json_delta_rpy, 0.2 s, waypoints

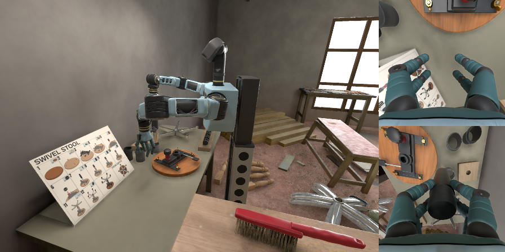R 460 -138 327, 1 0 -100, 94 -34 1, 24, tips 20 -19 130, 19 21 131, -19 22 131, -19 -21 131. L 453 119 160, 0 0 -100, -85 52 0, 46, tips 19 31 131, 19 -31 131, -19 -31 131, -19 31 131. Base. Camera 139 1064 670, 6 -94 -34, -100 -7 2

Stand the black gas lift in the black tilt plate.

{"right": {"position": {"x": -66.3, "y": 43.4, "z": 18.5}, "rotation": {"roll": 0.1, "pitch": 0.6, "yaw": 0.0}, "grip": 0.09, "thumb": {"thumb_x": -1.9, "thumb_y": 28.8, "thumb_z": -14.9}, "index": {"index_x": 0.0, "index_y": -43.5, "index_z": -28.9}, "middle": {"middle_x": 0.0, "middle_y": -44.7, "middle_z": -29.9}, "ring": {"ring_x": 0.0, "ring_y": 43.8, "ring_z": -29.9}}, "left": {"position": {"x": -0.2, "y": 0.1, "z": 0.4}, "rotation": {"roll": 0.0, "pitch": -0.1, "yaw": 0.0}, "thumb": {"thumb_x": -0.5, "thumb_y": 0.3, "thumb_z": -0.5}, "index": {"index_x": 0.0, "index_y": 0.1, "index_z": 0.0}, "middle": {"middle_x": 0.0, "middle_y": 0.4, "middle_z": 0.0}, "ring": {"ring_x": 0.0, "ring_y": -0.1, "ring_z": -0.2}}}
